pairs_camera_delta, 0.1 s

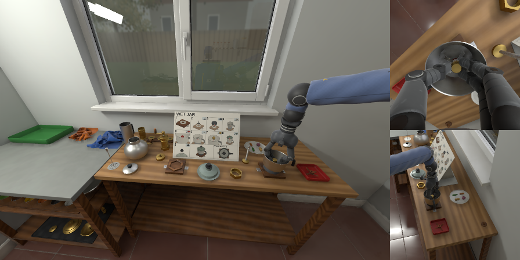R 438 158 705, 0 87 49, -71 -34 62, 14, tips 0 -19 176, 15 18 178, -15 17 178. Base. Camera 577, -1 -87 -49

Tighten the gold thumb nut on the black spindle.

position x=+0 y=-2 z=-1 rotation rx=-0.1 ry=+0.3 rz=+0.1 grip=+4 thumb thumb_x=+0 thumb_y=-3 thumb_z=+0 index index_x=+0 index_y=+3 index_z=+0 middle middle_x=+0 middle_y=+3 middle_z=+0 | base forward=+0 left=+0 turn_left=+0.0
